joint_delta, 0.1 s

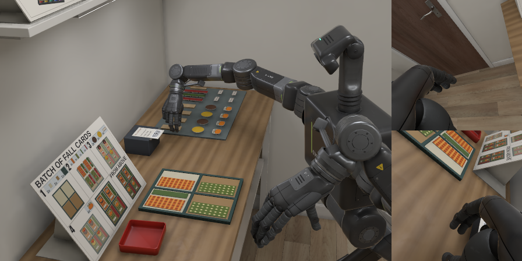R joints 101 68 -112 37 143 -87 -102, 451 -595 879, 1 1 -100, 43 91 1, 36, tips 15 21 124, 24 72 125, 6 72 125, -10 40 66, -21 39 60. L joints 120 84 -63 110 94 -104 26, 361 425 1166, 0 0 -100, -100 0 0, 96, tips 15 12 123, 21 -106 124, 4 -106 125, -13 -107 122, -28 -104 102. Torso joints 233. Base. Camera 624 1039 1725, -13 -87 -47, -99 17 -3

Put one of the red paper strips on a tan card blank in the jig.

R495498501492504497495499t500500500i500500500m500500500r499500500l500500500 L502497501503500497505500 B494480500
